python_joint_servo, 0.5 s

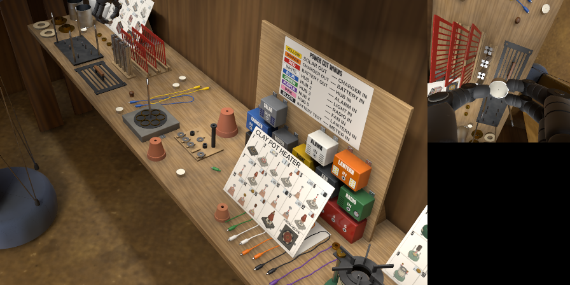R joints 122 40 -124 114 -66 18 -33, 702 -220 318, -1 6 -100, -97 -24 0, 28, tips 0 -27 159, 15 23 160, -15 23 160. Torso joints 879. Base. Camera -228 -2441 1439, 45 63 -63, 82 -57 1
arm.servo_j([2.123, 0.699, -2.166, 1.998, -1.150, 0.315, -0.574])
arm.gripper.move(0.028)
arm.move_thumb(0.000, -0.027, 0.159)
arm.move_index(0.015, 0.023, 0.160)
arm.move_middle(-0.015, 0.023, 0.160)
torso.move(0.879)
base.move(0.000, 0.000, 0.000)

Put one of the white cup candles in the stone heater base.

arm.servo_j([2.130, 0.744, -2.188, 1.984, -1.163, 0.316, -0.670])
arm.gripper.move(0.013)
arm.move_thumb(0.000, -0.021, 0.156)
arm.move_index(0.015, 0.018, 0.158)
arm.move_middle(-0.015, 0.018, 0.158)
